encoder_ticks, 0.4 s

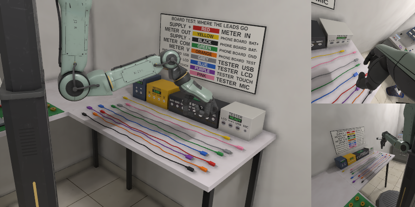R joints 1 -12 120 -16 -74 31, 490 -41 148, 3 5 -100, 86 -51 0, 18, tips 22 30 129, 23 83 131, 8 52 90, -13 48 80. Torso joints 801. Base. Camera -34 -1009 643, 31 87 -38, 95 -32 3
2059,1908,3414,1868,1206,2398,18,22,30,129,23,83,131,8,52,90,-13,48,80,801,0,0,2048

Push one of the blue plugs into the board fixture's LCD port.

2060,1904,3418,1868,1207,2398,18,22,30,129,22,83,131,8,52,90,-13,48,80,801,76,2,2078
